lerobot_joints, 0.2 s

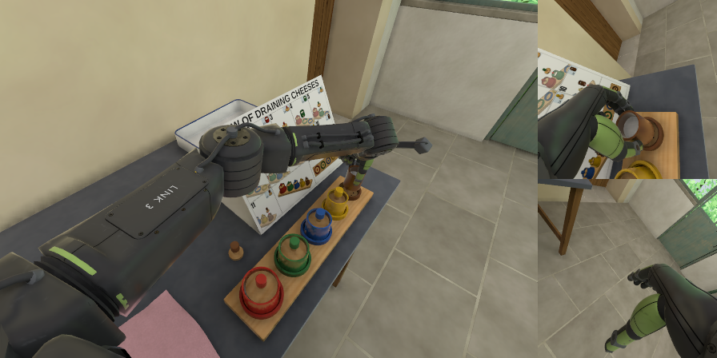R joints -44 40 92 115 87 -99 -26, 157 -569 190, 0 0 -100, 100 0 0, 96, tips 15 -12 123, 21 106 124, 4 106 125, -13 107 122, -28 104 102. L joints 84 -6 -95 47 54 -68 72, 651 -52 99, 0 0 -100, -99 -17 0, 44, tips 16 -15 125, 24 -74 125, 7 -74 126, -10 -41 65, -21 -40 58. Torso joints 405. Base. Head 18 45. Camera 99 22 576, 67 22 -71, 31 -95 0
{"right_j1.pos": -44.4, "right_j2.pos": 40.0, "right_j3.pos": 91.7, "right_j4.pos": 114.6, "right_j5.pos": 86.9, "right_j6.pos": -99.3, "right_j7.pos": -25.8, "right_grip.pos": 100, "right_thumb_x.pos": 15.0, "right_thumb_y.pos": -12.0, "right_thumb_z.pos": 123.1, "right_index_x.pos": 21.1, "right_index_y.pos": 105.6, "right_index_z.pos": 124.2, "right_middle_x.pos": 3.9, "right_middle_y.pos": 106.3, "right_middle_z.pos": 125.3, "right_ring_x.pos": -12.5, "right_ring_y.pos": 106.7, "right_ring_z.pos": 121.6, "right_little_x.pos": -28.1, "right_little_y.pos": 104.4, "right_little_z.pos": 102.2, "left_j1.pos": 84.5, "left_j2.pos": -5.7, "left_j3.pos": -94.9, "left_j4.pos": 46.8, "left_j5.pos": 53.8, "left_j6.pos": -67.8, "left_j7.pos": 71.7, "left_grip.pos": 46, "left_thumb_x.pos": 15.5, "left_thumb_y.pos": -14.6, "left_thumb_z.pos": 124.8, "left_index_x.pos": 24.0, "left_index_y.pos": -73.8, "left_index_z.pos": 125.4, "left_middle_x.pos": 6.6, "left_middle_y.pos": -73.7, "left_middle_z.pos": 125.9, "left_ring_x.pos": -9.6, "left_ring_y.pos": -40.7, "left_ring_z.pos": 65.1, "left_little_x.pos": -21.3, "left_little_y.pos": -39.6, "left_little_z.pos": 58.2, "t1.pos": 404.6, "forward.pos": 0.0, "left.pos": 0.0, "turn_left.pos": 0.0, "pan.pos": 18.0, "tilt.pos": 44.9}

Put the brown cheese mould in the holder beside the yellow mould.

{"right_j1.pos": -44.4, "right_j2.pos": 40.0, "right_j3.pos": 91.7, "right_j4.pos": 114.7, "right_j5.pos": 86.9, "right_j6.pos": -99.3, "right_j7.pos": -25.8, "right_grip.pos": 100, "right_thumb_x.pos": 14.9, "right_thumb_y.pos": -12.0, "right_thumb_z.pos": 123.1, "right_index_x.pos": 21.1, "right_index_y.pos": 105.6, "right_index_z.pos": 124.3, "right_middle_x.pos": 3.9, "right_middle_y.pos": 106.3, "right_middle_z.pos": 125.3, "right_ring_x.pos": -12.6, "right_ring_y.pos": 106.7, "right_ring_z.pos": 121.6, "right_little_x.pos": -28.2, "right_little_y.pos": 104.3, "right_little_z.pos": 102.2, "left_j1.pos": 83.3, "left_j2.pos": -6.1, "left_j3.pos": -95.2, "left_j4.pos": 45.9, "left_j5.pos": 53.1, "left_j6.pos": -66.9, "left_j7.pos": 72.0, "left_grip.pos": 42, "left_thumb_x.pos": 15.8, "left_thumb_y.pos": -16.9, "left_thumb_z.pos": 124.7, "left_index_x.pos": 23.8, "left_index_y.pos": -72.2, "left_index_z.pos": 125.2, "left_middle_x.pos": 6.6, "left_middle_y.pos": -72.6, "left_middle_z.pos": 125.6, "left_ring_x.pos": -9.6, "left_ring_y.pos": -40.8, "left_ring_z.pos": 65.3, "left_little_x.pos": -20.9, "left_little_y.pos": -39.5, "left_little_z.pos": 57.6, "t1.pos": 404.7, "forward.pos": 0.1, "left.pos": -0.2, "turn_left.pos": 0.0, "pan.pos": 18.0, "tilt.pos": 44.9}
